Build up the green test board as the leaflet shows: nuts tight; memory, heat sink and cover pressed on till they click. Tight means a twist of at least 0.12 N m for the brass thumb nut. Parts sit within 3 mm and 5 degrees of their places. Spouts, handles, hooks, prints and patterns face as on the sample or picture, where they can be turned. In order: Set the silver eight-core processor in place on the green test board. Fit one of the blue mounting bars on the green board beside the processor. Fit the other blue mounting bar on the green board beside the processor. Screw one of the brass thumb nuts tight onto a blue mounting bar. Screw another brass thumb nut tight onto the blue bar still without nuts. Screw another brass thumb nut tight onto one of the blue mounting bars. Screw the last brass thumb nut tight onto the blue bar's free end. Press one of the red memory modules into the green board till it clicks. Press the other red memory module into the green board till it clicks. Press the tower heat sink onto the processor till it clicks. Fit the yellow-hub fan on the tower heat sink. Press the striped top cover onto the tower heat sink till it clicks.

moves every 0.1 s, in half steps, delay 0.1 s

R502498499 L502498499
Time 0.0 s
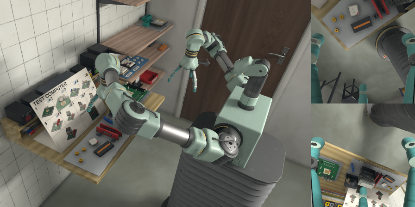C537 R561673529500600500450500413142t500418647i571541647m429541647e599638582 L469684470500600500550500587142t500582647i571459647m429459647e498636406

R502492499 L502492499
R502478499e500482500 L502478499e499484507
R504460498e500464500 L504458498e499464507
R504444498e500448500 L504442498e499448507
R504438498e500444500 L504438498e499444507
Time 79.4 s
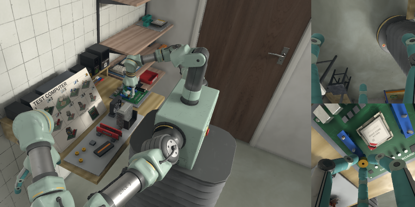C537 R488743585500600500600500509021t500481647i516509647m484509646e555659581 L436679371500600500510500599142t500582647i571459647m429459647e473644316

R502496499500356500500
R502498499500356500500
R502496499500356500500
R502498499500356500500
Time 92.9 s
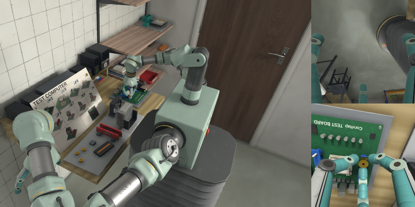C537 R488743585500600500434500425021t500482647i516509647m484509647e557666581 L436679371500600500510500599142t500582647i571459647m429459647e473644316

R502496499500364500500
R502498499500364500500
R502498499500364500500
R502498499500364500500
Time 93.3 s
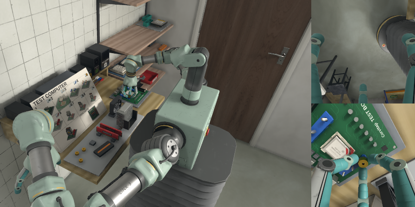C537 R488743585500600500514500401022t500481647i516510647m484509647e556663581 L436679371500600500510500599142t500582647i571459647m429459647e473644316

R502496499500364500500e489484500
R502498499500364500500
R502498499500364500500
R502498499500364500500
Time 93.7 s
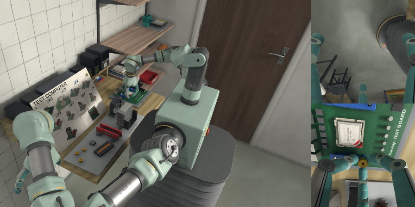C537 R488743585500600500573500431022t500481647i516510647m484509647e555662581 L436679371500600500510500599142t500582647i571459647m429459647e473644316

R502496499500364500500
R502496499500364500500
R502498499500364500500
R502500499500364500500
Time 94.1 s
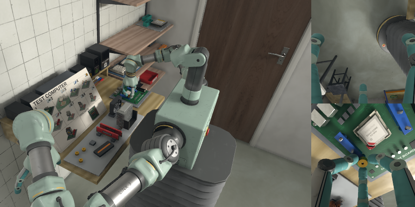C537 R488743585500600500599500510022t500481647i516510647m484509647e555660581 L436679371500600500510500599142t500582647i571459647m429459647e473644316

R502500499500364500500
R502502499500364500500e489486500
R502500499498386501500
R502500499500426500500
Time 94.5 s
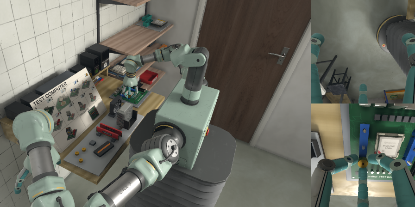C537 R488743585500600500566500575022t500481647i516510647m484509647e554658581 L436679371500600500510500599142t500582647i571459647m429459647e473644316

hold
R502498499500488500500
hold
hold
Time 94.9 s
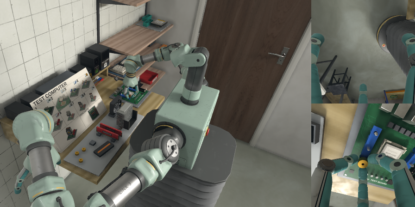C537 R488744585500600500554500584022t500481647i516510647m484509647e554657581 L436679371500600500510500599142t500582647i571459647m429459647e473644316

hold
R502498499500504500500t500505500i496497500m505497500
R502498499500514500500t500506500i495497500m506497500
R502498499500550500500t500506500i495497500
R502498499500588500500t500502499i498499499m503499499
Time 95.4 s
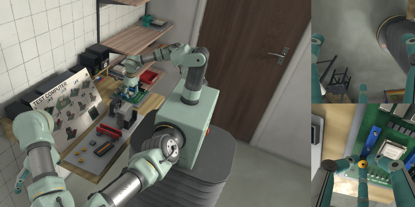C537 R488743585500600500557500582016t500484648i514508647m487508648e554657581 L436679371500600500510500599142t500582647i571459647m429459647e473644316

R504498499500618500500t500505497i494497496m507495496
R502498499500630500500t500509495i489495494m511493493
R502498499500634500500i488494494m511492493
R502496499500636500500t500508496i490496495m508493495
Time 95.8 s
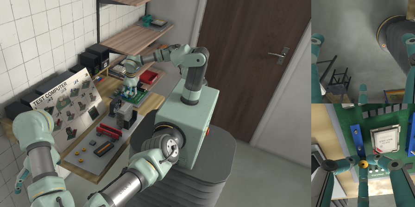C537 R488744585500600500595500532014t500485647i514507647m488508647e554659581 L436679371500600500510500599142t500582647i571459647m429459647e473644316

R502496499500638500500t500507497
R502496499500638500500
R502496499502638499500i490497496e497508499
R502496499502636499500
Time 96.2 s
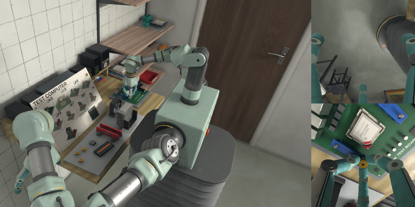C537 R488744585500600500586500449014t500485647i514506647m488508647e555662581 L436679371500600500510500599142t500582647i571459647m429459647e473644316

R502496499502636499500
R503498501500638500500
R504498500501638502500i489499495m506491495
R504498500500634500500i487499495m506489495
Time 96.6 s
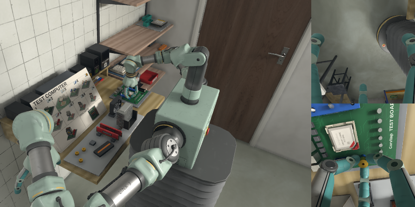C537 R488744585500600500526500404014t500485647i515505647m490510647e555663581 L436679371500600500510500599142t500582647i571459647m429459647e473643316

R502498499500468500500t500508496i486499494m506487494
Ri486500494
Rm505486494
hold
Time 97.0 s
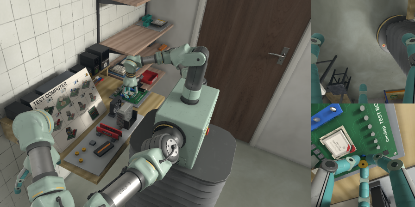C537 R488744585500600500533500406013t500485647i513508647m488508647e556664581 L436679371500600500510500599142t500582647i571459647m429459647e473643316

hold
R500496500500510500500t500510496i487495494m511489493
R499496498500526500500t500513494i483493491m516487490
R501496497500538500500m516487489
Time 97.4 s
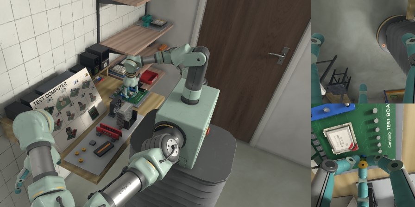C537 R488744585500600500534500406013t500486647i512508646m488507647e555664581 L436679371500600500510500599142t500582647i571459647m429459647e473643316

R502496499500542500500i483493490
R502496499500544500500t500513493m514485489
R502496499500544500500
R502496499500544500500
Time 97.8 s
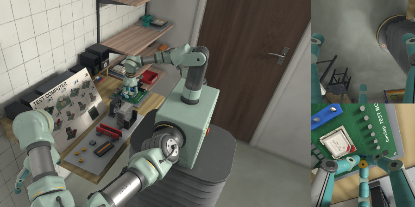C537 R488744585500600500515500401013t500485647i513506646m489508646e556664581 L436679371500600500510500599142t500582647i571459647m429459647e473643316

R502496499500542500500i481495490m512483490
R502496499500534500500
R504496499500526500500i480497490m511482490
R504496499500520500500
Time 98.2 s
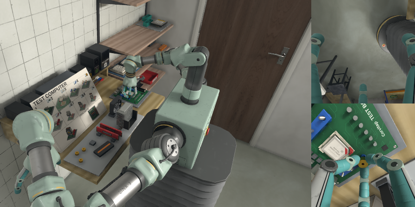C537 R488744584500600500492500400013t500485647i514505646m490509646e556665581 L436679371500600500510500599142t500582647i571459647m429459647e473643316

R502498499500496500500
Rt501514493i479498490m510481490
hold
hold
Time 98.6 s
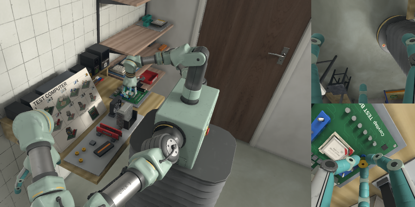C537 R488744584500600500493500400013t500485647i514505646m490508646e556665581 L436679371500600500510500599142t500582647i571459647m429459647e473643316

hold
Rt501510495i485498493m508487493
Rt500503499i495500499m502496499
Rt500499500i501500500m499500500
Rt500498500i502501500m498501500
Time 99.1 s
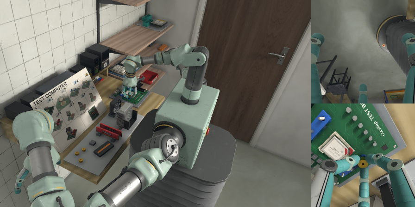C537 R488744584500600500494500400015t500484647i515505647m489510647e556665581 L436679371500600500510500599142t500582647i571459647m429459647e473643316

Rt500497500i502502500m497501500
Rm497500500
Ri501502500
Rm497500500
Ri500502500
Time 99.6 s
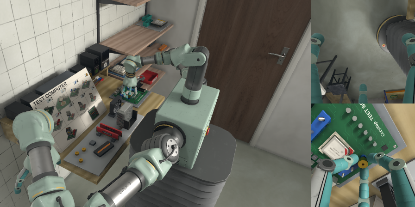C537 R488744585500600500493500400021t500481647i517508647m485510647e556665581 L436679371500600500510500599142t500582647i571459647m429459647e473643316

Rm498500500
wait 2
R501474497t500497500i502502500m497501500
R498450490500498500500
R487422466500492500500
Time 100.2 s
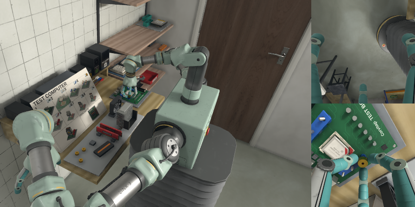C537 R488742584500600500493500400025t500480647i518510647m483511647e556665581 L436679371500600500510500599142t500582647i571459647m429459647e473643316

R476408438500482500500
R467402414500476500500
R459406400500470500500
R455422389500468500500
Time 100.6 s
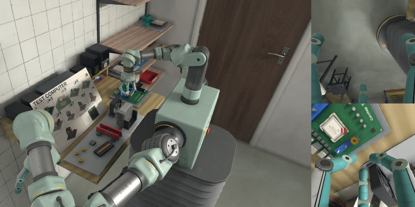C537 R483726573500600500505500400028t500478647i519511647m481511647e552658581 L436679371500600500510500599142t500582647i571459647m429459647e473643316

R451444378500464500500
R448468370500462500500
R446484366500462500500
R446494364498460501500e399494466
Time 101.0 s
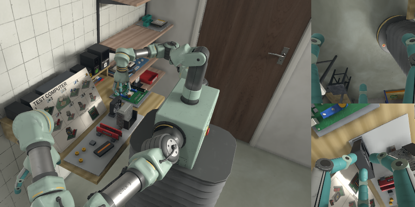C537 R474719552500600500525500403028t500478647i519511647m481511647e539655578 L436679371500600500510500599142t500582647i571459647m429459647e473643316

R445498363498460501500
R445500363498460501500
R445502363500460500500
R446506364500460500500
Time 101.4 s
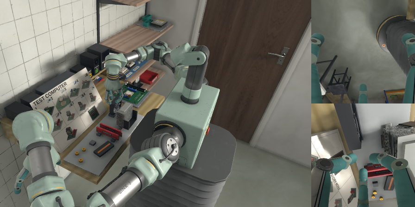C537 R466719533500600500544500410028t500478647i519511647m481511647e527654573 L436679371500600500510500599142t500582647i571459647m429459647e473643315

R444512365500460500500
R447522368498462501500
R448532370499462503500
R448542372499462503500
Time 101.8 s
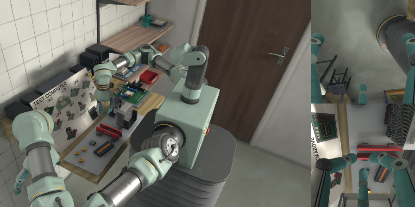C537 R455723508500600500565500424028t500478647i519511647m481511647e504656558 L436679371500600500510500599142t500582647i571459647m429459647e473643315

R449548374499462503500
R449550374498464501500
R449550374500464500500
R450550376500464500500
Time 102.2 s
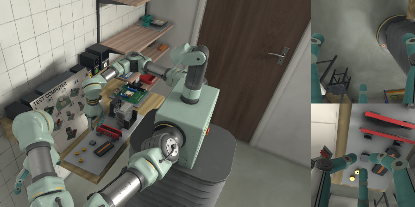C537 R446731487501600500579500439028t500478647i519511647m481511647e490662541 L436679371500600500510500599142t500582647i571459647m429459647e473643315

R453550383501466502500
R466552412499474503500
R478550444499484503500
R493538475
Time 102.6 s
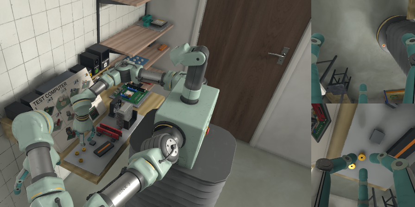C537 R439740471500600500588500453028t500478647i519511647m481511647e483667525 L436679370500600500510500599142t500582647i571459647m429459647e473643316

hold
hold
hold
hold
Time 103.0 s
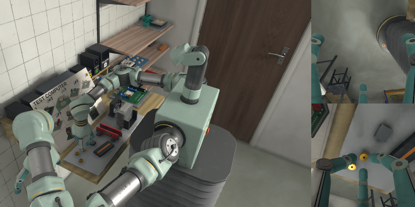C537 R439743470500600500589500454028t500478647i519511647m481511647e482669524 L436679371500600500510500599142t500582647i571459647m429459647e473643316

R504512500500498500500
R506524500
R506534500
R506530500
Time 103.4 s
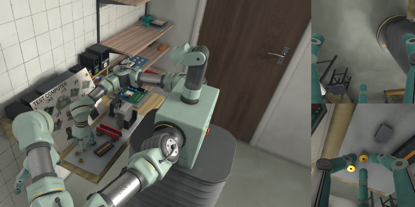C537 R439745470500600500589500455028t500478647i519511647m481511647e482670524 L436679371500600500510500599142t500582647i571459647m429459647e473643316

R504522500
hold
hold
hold
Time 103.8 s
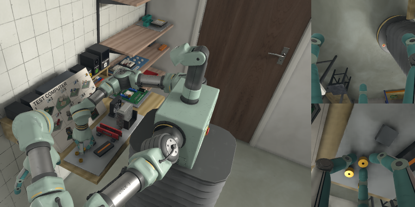C537 R439749470500600500589500455028t500478647i519511647m481511647e483673523 L436679371500600500510500599142t500582647i571459647m429459647e473643316

hold
hold
hold
R503496503
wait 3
Rt500505500i496497500m504497500
Rt500506500i495497500m505497500
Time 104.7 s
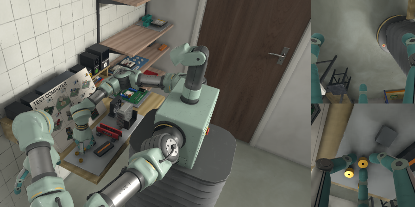C537 R439749470500600500589500455026t500479647i518510647m482511647e483673523 L436679371500600500510500599142t500582647i571459647m429459647e473643316

Rt500506500i495497500
Rt500506500i494497500m505497500
Rt500506500i494497500m505497500
Rt500502499i497499499m502499499
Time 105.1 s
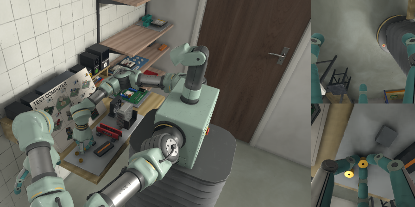C537 R439749470500600500589500455015t500485648i514508648m486508648e483673523 L436679371500600500510500599142t500582647i571459647m429459647e473643316

Rt500505497i493496496m506496496
Rt500508495i489493493m511494493
Rt500510495i488493493m512493493
hold
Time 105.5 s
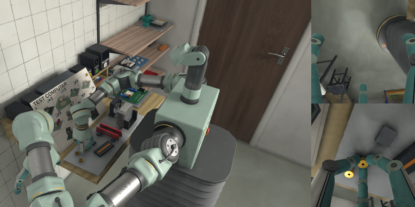C537 R439749470500600500589500455013t500486647i512507647m486508647e483673523 L436679371500600500510500599142t500582647i571459647m429459647e473643316

hold
R506480504500498500500
R509464513500492500500
R520450541501478502500
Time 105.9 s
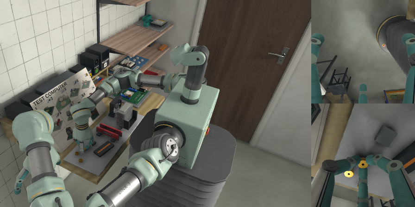C537 R440748470500600500589500455013t500486647i512507647m486508647e483673523 L436679371500600500510500599142t500582647i571459647m429459647e473643316

R534448572500460500500
R545446600500446500500
R551442615500436500500
R555440620500432500500
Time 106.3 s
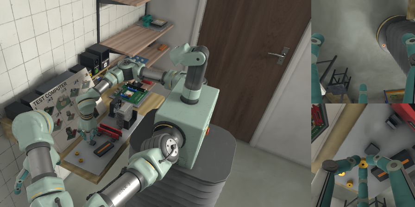C537 R445739484500600500598500480013t500486647i512507647m486508647e489663538 L436679371500600500510500599142t500582647i571459647m429459647e473643316

R556438622500430500500
R558438623499430498500
R556438624499430498500
R556442624500428500500
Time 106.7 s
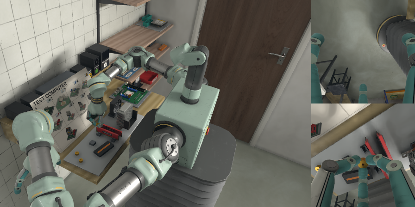C537 R454729504500600500598500520013t500486647i512507647m486508647e501653554 L436679371500600500510500599142t500582647i571459647m429459647e473643315

R557450626500428500500
R559460630500426500500
R561470631502426499500
R560478633502424499500
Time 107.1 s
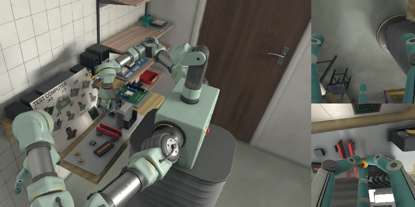C537 R463722525499600500582501557013t500486647i512507647m486508647e518645567 L436679371500600500510500599142t500582647i571459647m429459647e473643315

R560484633500422500500
R561488635500422500500
R561490635500422500500
R563496634502422499500
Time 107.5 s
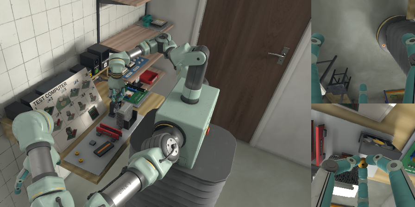C537 R473720547499600500550501586013t500486647i512507647m486508647e535642575 L436679371500600500510500599142t500582647i571459647m429459647e473643315

R560502633502424499500
R559514631502424499500
R559526630500424500500
R559538630500424500500
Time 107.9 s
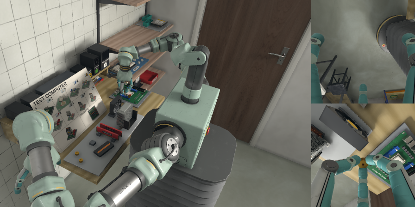C537 R481721566499600500516500599013t500486647i512507647m486508647e546642579 L436679371500600500510500599142t500582647i571459647m429459647e473643315

R558542628500426500500
R558544628502426499500e544536509
R557544626502428499500
R555544620503430501500
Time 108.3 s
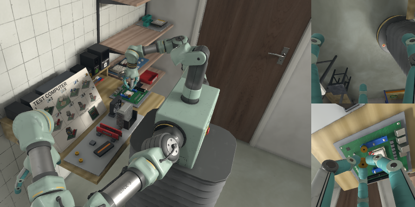C537 R491730590500600499470500595013t500486647i512507647m486508647e558648581 L436679371500600500510500599142t500582647i571459647m429459647e473643316

R551542611503434501500
R539542584503450501500
R527538554502466499500
R515528527
